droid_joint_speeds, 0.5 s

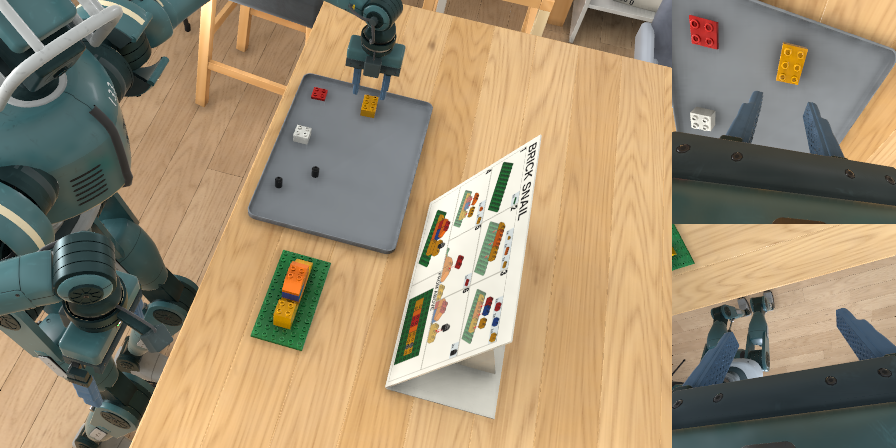R joints 2 124 25 107 -49 102 -151, 325 -354 325, 0 0 -100, 0 -100 0, 110. L joints 102 69 -103 82 -85 89 -73, 475 464 89, 0 0 -100, 100 8 0, 47. Torso joints 433. Base. Camera 645 -718 1241, -10 58 -81, 96 28 8

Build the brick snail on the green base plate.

[0.00, 0.00, 0.00, 0.01, 0.00, 0.00, 0.00, 0.00, -0.12, 0.01, -0.02, -0.09, -0.01, -0.13, -0.09, 0.57, 0.002, 0.000, 0.000, 0.000]
